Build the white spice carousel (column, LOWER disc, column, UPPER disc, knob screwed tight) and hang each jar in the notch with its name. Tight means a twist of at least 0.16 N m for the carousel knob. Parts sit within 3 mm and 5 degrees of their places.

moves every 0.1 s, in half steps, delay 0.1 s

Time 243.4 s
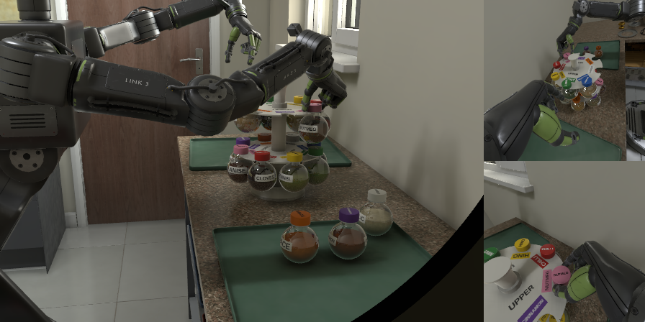C517 R548560561473582550588500547025t515518625i514571626m507545563r490542556l478542551e485544477 L499539633477594474425500566048t515496624i515411626m507457574r490460566l478461559e424515646

Rt500484499i501518499m500499505r500500503l500499503
Rt500476499i501527499m500498507r500499504
Rt500482500i500520500m499498507r500499507l501498506
Rt500493500i500509500m499500506l501499503
Ri500501500r500500504
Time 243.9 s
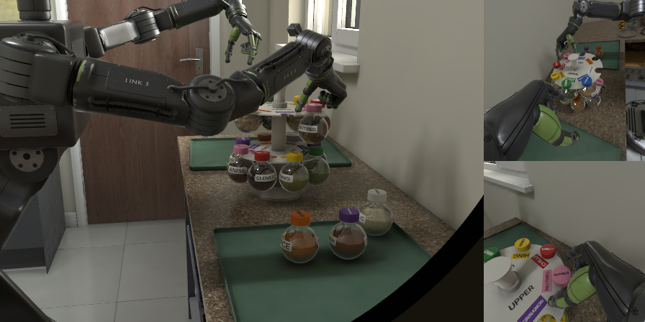C517 R548560561473582550588500547060t515494624i515598626m506543571r490540563l478540556e485544477 L499539633477594474425500566048t515496624i515411626m507457574r490460566l478461559e424515646

R499496494m500501503r500500502l500500502
R506488487r500500502
R513480473
R519486450l501500502
R521498427
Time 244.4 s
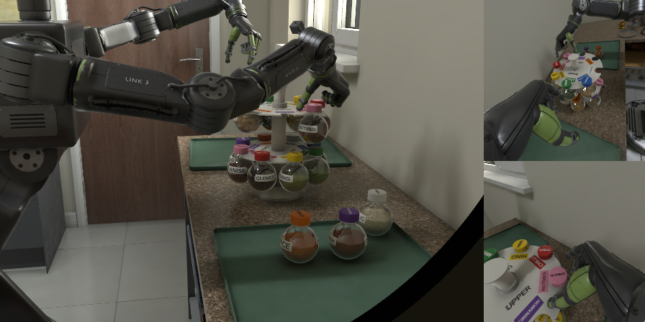C517 R551558555473582550588500547059t515496625i515597626m506544574r490540566l478539558e485542475 L499539634477594474425500566048t515496624i515411626m507457574r490460566l478461559e424515646

R512514412
R504530410
R500538409500498502500e491526439
R500538411
R500538411
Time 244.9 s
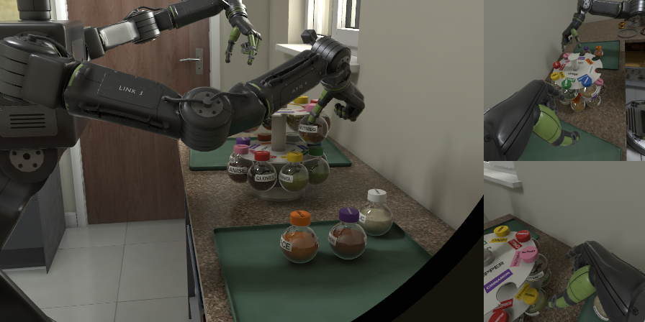C517 R553564534473582550588500548059t515496625i515597626m506544574r490540566l479539559e483549458 L499538633477594474425500566048t515496624i515411626m507457574r490460566l478461559e424515646

R500538411
R502536408
R502538408500498500500
R500538409
R500538411
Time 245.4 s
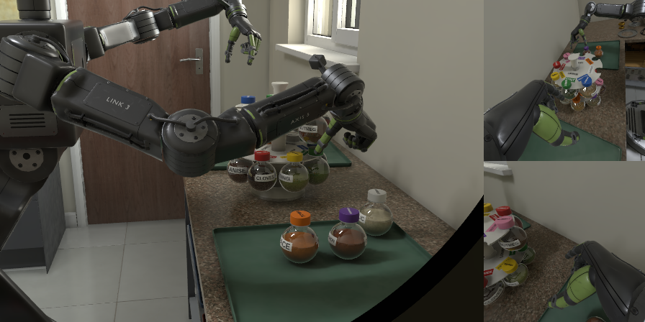C517 R554575509473582550587500548059t515496625i515597626m506544574r490540566l479539559e478555444 L499539633477594474425500566048t515496624i515411626m507457574r490460566l478461559e424515646

R500538411
R500538411500498502500
R501536414
R500532425
R499530449
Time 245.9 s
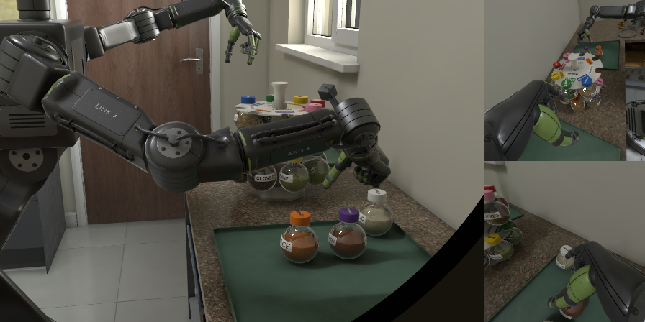C517 R555586485472582550587500549059t515496625i515597626m506544574r490540566l479539559e474557437 L499539633477594474425500566048t515496624i515411626m507457574r490460566l478461559e424515646

R497526474
R498516490
hold
hold
hold
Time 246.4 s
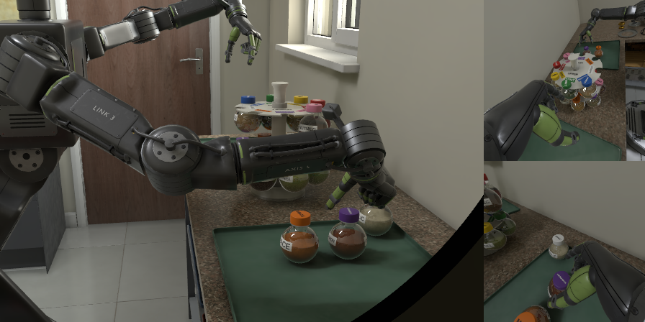C517 R555591480472582550587500549059t515496625i515597626m506544574r490540566l479539559e474558437 L499539633477594474425500566048t515496624i515411626m507457574r490460566l478461559e424515646

hold
hold
R498512498t500511500i500489500
R497526496
R498532498t500510500i500490500
R498528500t500510500i500489500
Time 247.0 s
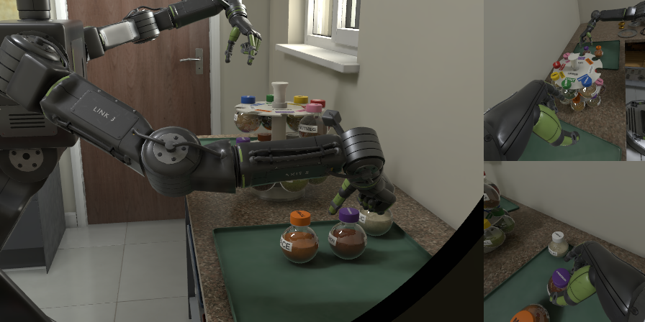C517 R555596480472582550587500549043t515507625i515586626m506544574r490540566l479539559e474559438 L499539633477594474425500566048t515496624i515411626m507457574r490460566l478461559e424515646

R498516498t500510500i500489500
Rt500509500i500489500
R498498498t500509500i500487500
Rt500509500i500488500
Rt500510500i500493500
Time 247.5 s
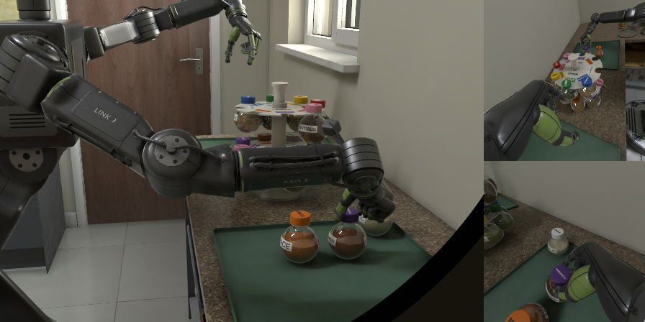C517 R555598480472582550587500549023t515519625i515570626m506544574r490540566l479539559e474560439 L499538633477594474425500566048t515496624i515411626m507457574r490460566l478461559e424515646

Rt501505499i501492498m500500499
Rt501512497i502484495m500500497r500500497l500500497
Rt502519495i504478493
R496494499t502521495i503481494m500500497r500500497
R496480501t502523494i503479493m500500497r500500497l501501498
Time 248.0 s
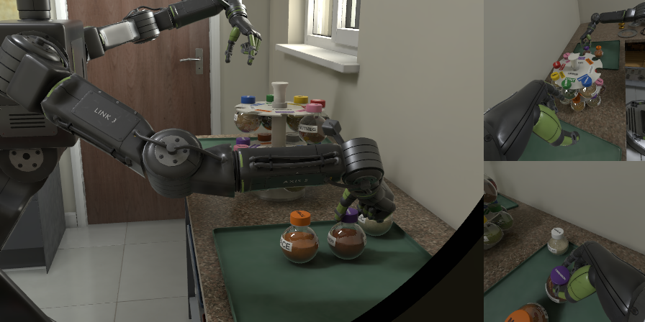C517 R555598480472582550587500549021t515519625i516568626m506544571r490540563l479539557e474560439 L499539633477594474425500566048t515496624i515411626m507457574r490460566l478461559e424515646

R495464505m500500497l501501498
R488450523t502522495m500500497r500500497l501501498e499490484
R481442542m500500497r500500497l500500498
R472442560
R469446573502502500500m500500497r500501497l500500498
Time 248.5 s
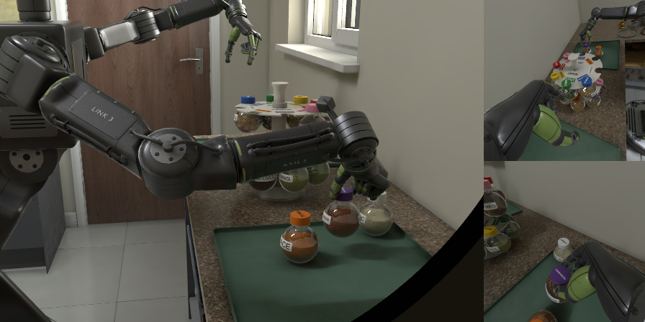C517 R552586489472582550587500549021t515519624i515568626m506544566r490540559l479540553e473559435 L499538633477594474425500566048t515496624i515411626m507457574r490460566l478461559e424515646

R465452577
R465454577
R467454575500500500500m500501498r500501499l500501499
R467452575
R465452577
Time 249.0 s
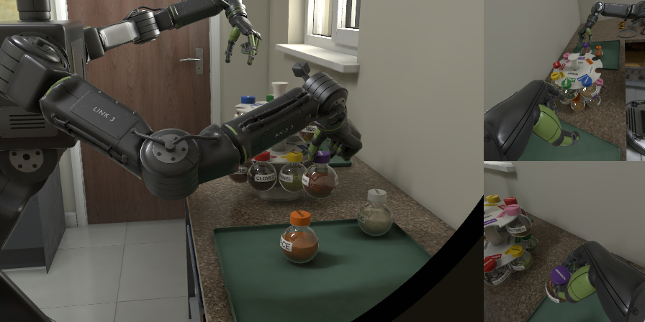C517 R543573510472582550588500548022t515519624i515568626m506545563r490542556l478541551e474559438 L499539633477594474425500566048t515496624i515411626m507457574r490460566l478461559e425515646

R467452575r499501499
R467452577502502498500
R467454577
R469460573e521480539
R473464566
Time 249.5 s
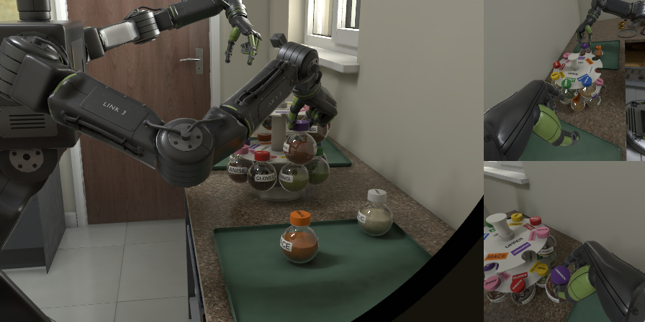C517 R534562532473582550588500548022t515519624i515568626m506545563r490542556l478542551e479556447 L499539633477594474425500566048t515496624i515411626m507457574r490460566l478461559e425515646

R481476550
R488488535
R495494515
hold
hold
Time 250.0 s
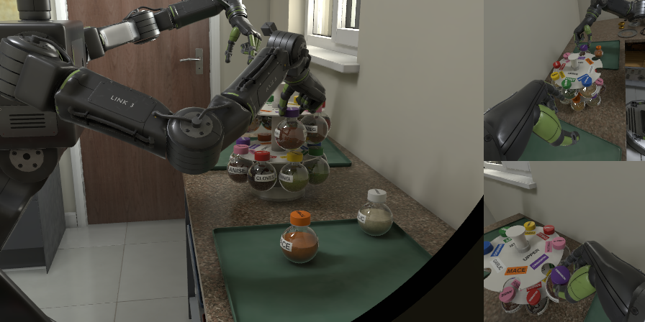C517 R532559541473582550588500548022t515519624i515568626m506545563r490542556l478542551e481554452 L499539633477594474425500566048t515496624i515411626m507457574r490460566l478461559e425515646

hold
hold
R494498511
R493496526
R492496532
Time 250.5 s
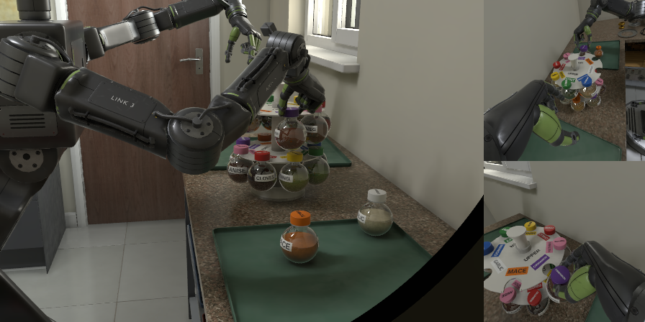C517 R531559544473582550588500548022t515519624i515568626m506545563r490542556l478542551e481554454 L499538633477594474425500566048t515496624i515411626m507457574r490460566l478461559e424515646

R496496531
R505498528
R516496523
R538496521
R555496522
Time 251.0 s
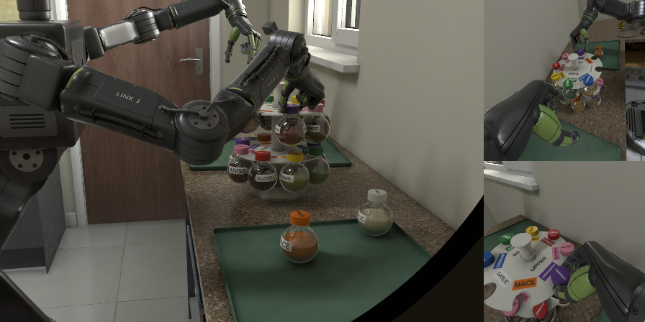C517 R536558552473582550588500548022t515519624i515568625m506545563r490542556l478542551e483551462 L499538633477594474425500566048t515496624i515411626m507457574r490460566l478461559e424515646

R556498528
R551496535500502498500
R536496532
R522496522
R508498509
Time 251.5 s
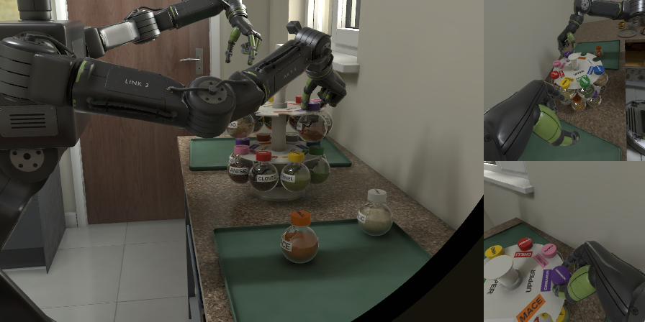C517 R548559561473582550588500547022t515519624i515568625m506545563r490542556l478542551e485543477 L499539634477594474425500566048t515496624i515411626m507457574r490460566l478461559e424515646

R498500498
R497504494
R497504494
hold
hold
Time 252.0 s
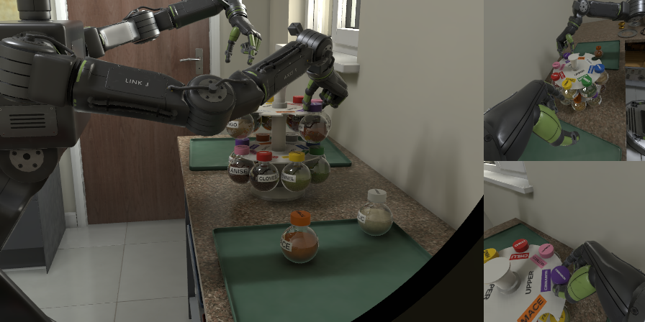C517 R548560561473582551588500547022t515519624i515568625m506545563r490542556l478542551e485544477 L499538633477594474425500566048t515496624i515411626m507457574r490460566l478461559e424515646

R498498498
hold
Rt501517497i502484496
Rt500506499i500494499
R497496496t500499500i500501500
Rt500497500i500503500
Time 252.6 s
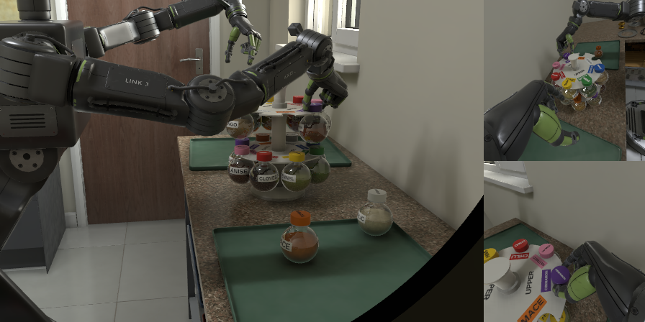C517 R548560561473582551588500547023t515519625i515569626m506545563r490542556l478542551e485544477 L499539633477594474425500566048t515496624i515411626m507457574r490460566l478461559e424515646

Rt500495500i501505500
Rt500484499i501519499m500499505r500500503l500499502
Rt500477499i500527499m500499506r500499504l501498505
Rt500484500i500520500m500500506r500498507l500499504
Rt500493500i500509500m500500506r500500504
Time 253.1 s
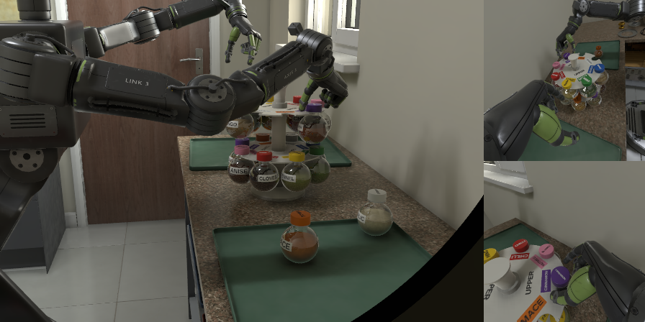C517 R548560561473582551588500547055t515499624i515593625m506544568r490542559l478540555e485544477 L499539633477594474425500566048t515496624i515411626m507457574r490460566l478461559e424515646

Rm500500505r500501503l500500502
R499496494t500501500m500500504r500500502
R507488484m500500502r500500502
R515480471l501500502
R510488445500498500500r500499501
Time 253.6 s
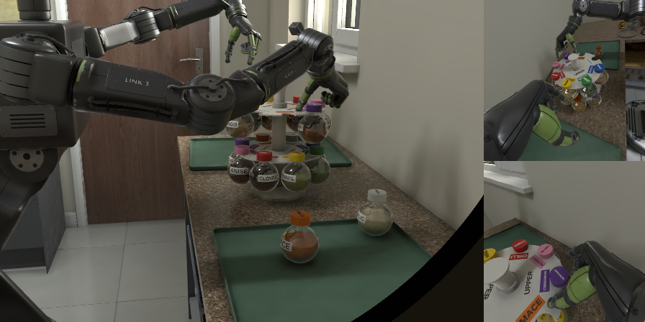C517 R550558558473582551588500547059t515496624i515597626m506544574r490541564l478540558e485542476 L499539633477594474425500566048t515496624i515411626m507457574r490460566l478461559e424515646

R502500420r500499501
R489518406r500499501l500499501
R477532407e487540415
R471538408
R469538408500498502500
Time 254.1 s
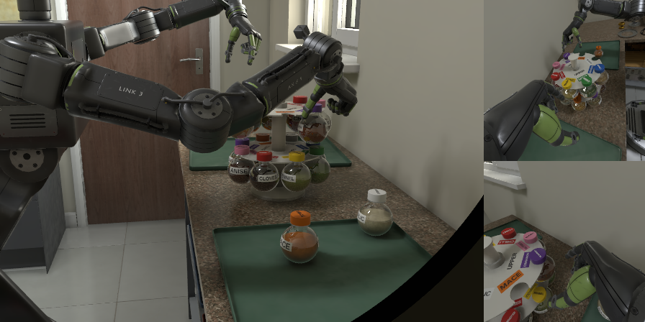C517 R548562537474582550588499547059t515496624i515597626m506544574r490540566l478539559e482551455 L499538633477594474425500566048t515496624i515411626m507457574r490460566l478461559e424515646

R471538408
R473538407
R473538407
R471538408
R471538406
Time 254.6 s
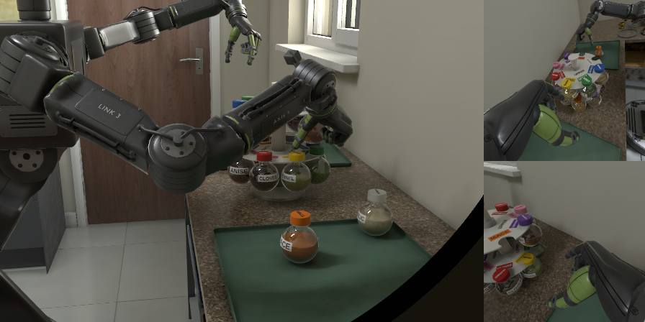C517 R541573512473582550588500548059t515496624i515597626m506544574r490540566l478539559e472561435 L499539633477594474425500566048t515496624i515411626m507457574r490460566l478461559e424515646

R473538405500498502500
R473538407
R471538410
R472536412
R475534419
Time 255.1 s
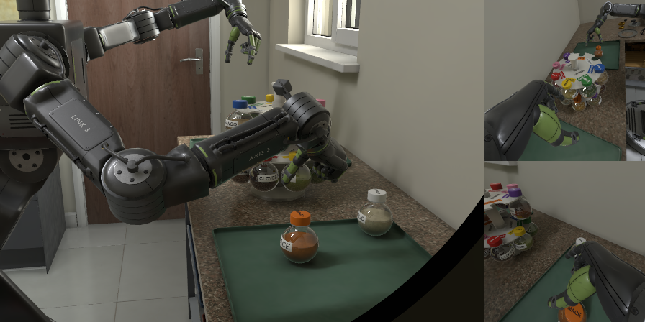C517 R533584486473582550587500548059t515496624i515597626m506544574r490540566l478539559e458564419 L499539633477594474425500566048t515496624i515411626m507457574r490460566l478461559e425515646

R484532444
R491528471
R494516491
R498504498
hold
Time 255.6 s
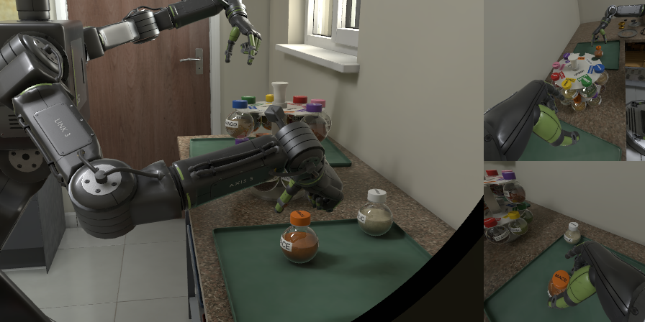C517 R530591476472582550587500549059t515496624i515597626m506544574r490540566l478539559e453565415 L499539633477594474425500566048t515496624i515411626m507457574r490460566l478461559e425515646

R498496500502498500500
hold
R498498498500500500500
R498502498t500506500i500495500
R498514500t500512500i500489500
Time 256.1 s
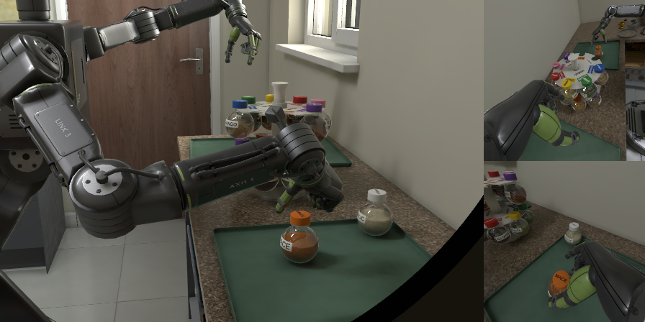C517 R530591476472582550587500549059t515497624i515597626m506544574r490540566l478539559e454565415 L499538633477594474425500566048t515496624i515411626m507457574r490460566l478461559e425515646

R500526502t500512500i500489500
R500530502t500512500i500490500
R498528500t500511500i500489500
R498516500t500510500i500489500
R498504500t500509500i500488500
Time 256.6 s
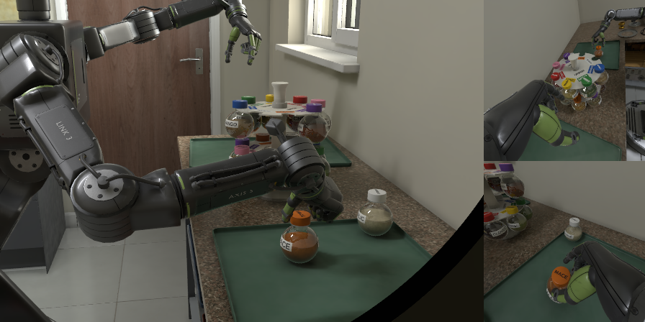C517 R531598476472582550587500549031t515515624i515579626m506544574r490540566l478539559e453568417 L499539633477594474425500566048t515496624i515411626m507457574r490460566l478461559e425515646

Rt500509500i500487500
Rt500509500i500493500
Rt500502499i500495498
R498498498t501510497i501487496m500500498r500500498l501501498
Rt502517495i503480494m500500497r500500497
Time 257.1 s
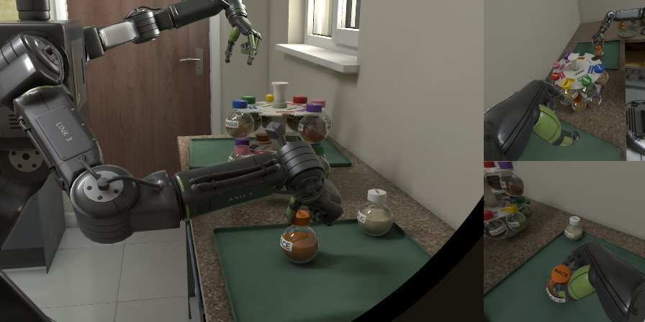C517 R531598477472582550587500549022t515520625i515570626m506544574r490540566l478539559e453568417 L499538633477594474425500566048t515496624i515411626m507457574r490460566l478461559e425515646

Rt502520495m500500497r500500497l501501497
Rt502521495i503480494m500500497r500500497
Rm500500497r500500497l500500498
Rm500500497r500500497l500500498
R498496500m500500497r500500497l500500498
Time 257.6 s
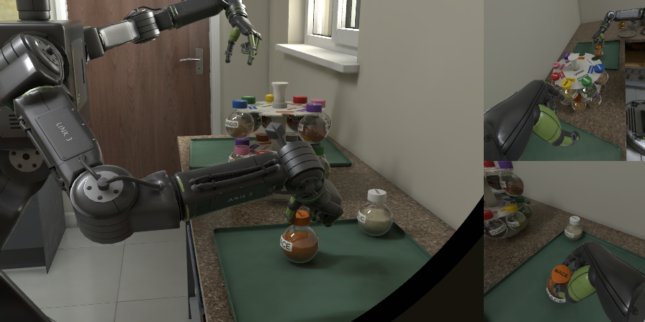C517 R531598477472582550587500549021t515521624i515569625m507544569r490540561l479540555e453568417 L499538633477594474425500566048t515496624i515411626m507457574r490460566l478461559e425515646

hold
Rm500500497r500501497l500501498
hold
Rm500500497l500501498
R498486500
R498468502m500501498r500501499
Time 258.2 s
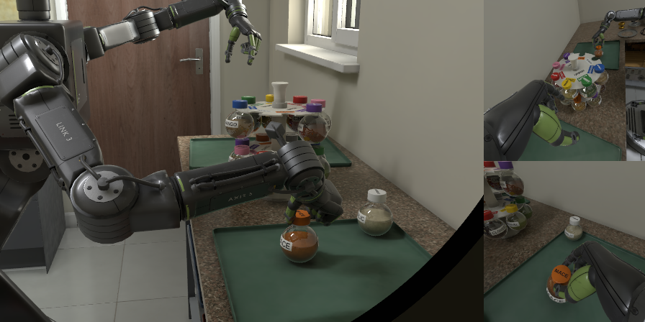C517 R531597477472582550587500549021t515521624i515569625m507544564r490541557l478541552e453568417 L499538633477594474425500566048t515496624i515411626m507457574r490460566l478461559e425515646

R499450518
R500440547
R501438571r500502499e534484520
R501440585500502500500
R500444591
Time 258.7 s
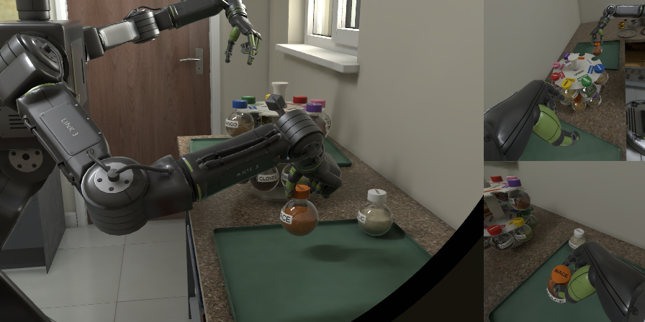C517 R531584488472582550587500549021t515521624i515569625m507545562r490543556l478541551e460564420 L499539633477594474425500566048t515496624i515411626m507457574r490460566l478461559e425515646

R501444593
R500446591
R500446591500502498500
R500446591
R501446593
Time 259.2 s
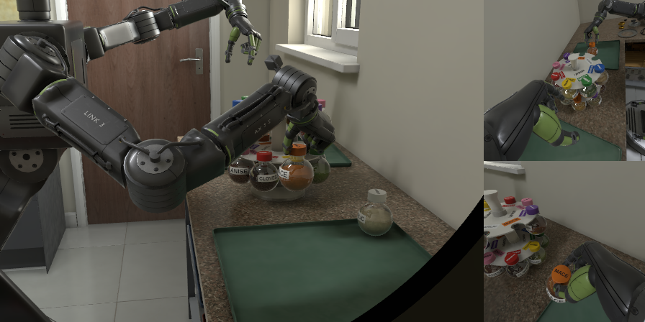C517 R532569517473582550588500548021t515521624i515569625m507545562r490543556l478541551e472560435 L499539633477594474425500566048t515496624i515411626m507457574r490460566l478461559e425515646

R500450591
R500454587
R497464574
R496478554502502498500
R495490529
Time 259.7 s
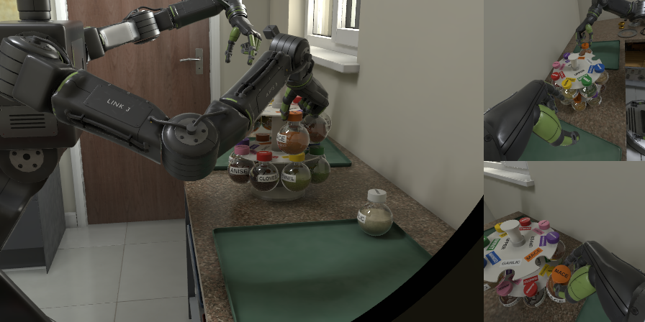C517 R532559538473582550588500548021t515521624i515569625m507545562r490543556l478541551e480555451 L499539634477594474425500566048t515496624i515411626m507457574r490460566l478461559e425515646

R496494509
R498496498
hold
hold
hold
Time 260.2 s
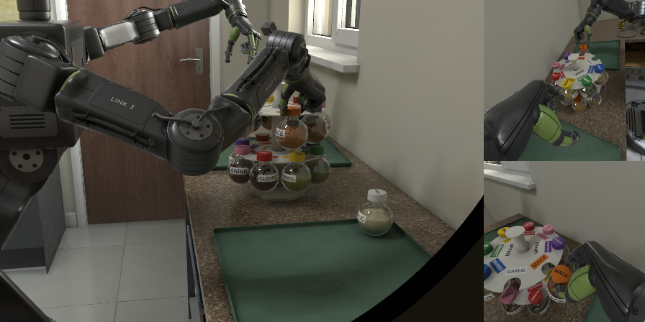C517 R532559541473582551588500547021t515521624i515569625m507545562r490543556l478541551e481555453 L499539633477594474425500566048t515496624i515411626m507457574r490460566l478461559e424515646

hold
R497498496
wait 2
R497498496
hold
R498498498
R494496511
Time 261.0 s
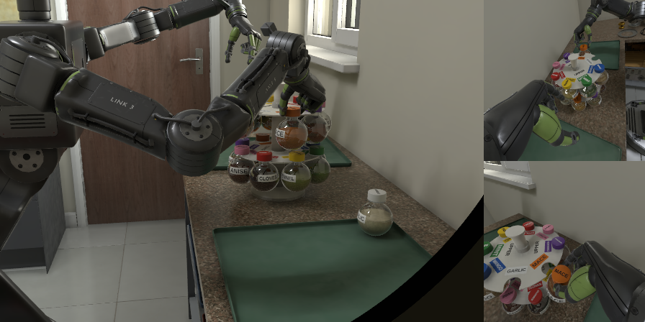C517 R532559541473582551588500547021t515521624i515569625m507545562r490543556l478541551e480555452 L499539633477594474425500566048t515496624i515411626m507457574r490460566l478461559e425515646

R493496526
R492496532
R494498532
R503498528
R515496524
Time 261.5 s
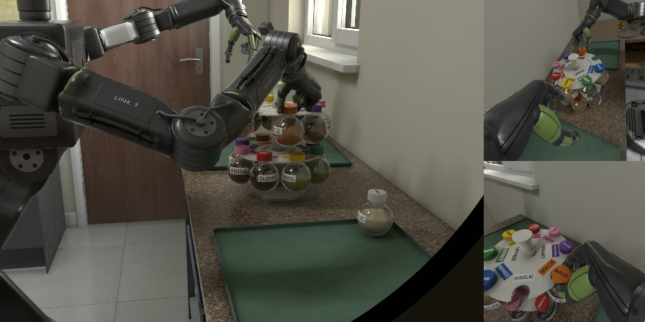C517 R531559549473582550588500547021t515521624i515569625m507545562r490543556l478541551e482554459 L499539634477594474425500566048t515496624i515411626m507457574r490460566l478461559e425515646

R537496522
R553496523
R556496528
R551498533
R538496532500500498500
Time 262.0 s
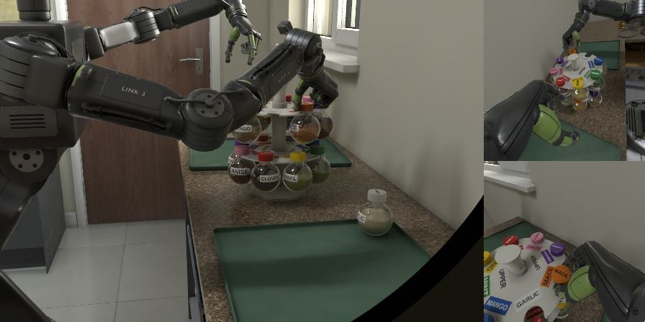C517 R544559557473582551588500547021t515521624i515569625m507545562r490543556l478541551e484547472 L499539633477594474425500566048t515496624i515411626m507457574r490460566l478461559e425515646

R523496524
R508498509
R498500498
R497502492
R497502494
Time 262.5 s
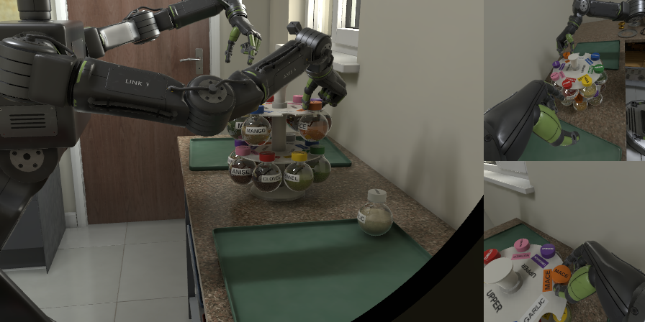C517 R548559561473582551588500547021t515521624i515569625m507545562r490543556l478541551e484544477 L499538633477594474425500566048t515496624i515411626m507457574r490460566l478461559e424515646

hold
hold
R498498498
hold
Rt501516497i502485496
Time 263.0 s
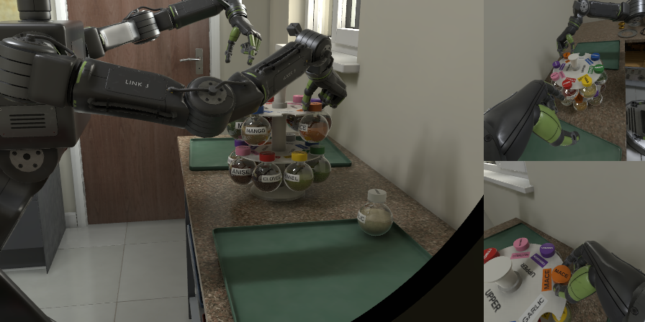C517 R548560561473582551588500547021t515521624i515569625m507545562r490543556l478541551e484545477 L499539633477594474425500566048t515496624i515411626m507457574r490460566l478461559e424515646

Rt500505499i500495499
R497496496t500499500i500501500
Rt500497500i500503500
Rt500495500i500505500
Rt500483500i500518500m500499505r500498504l500499501
Rt500478500i500525500m500499506l501498505
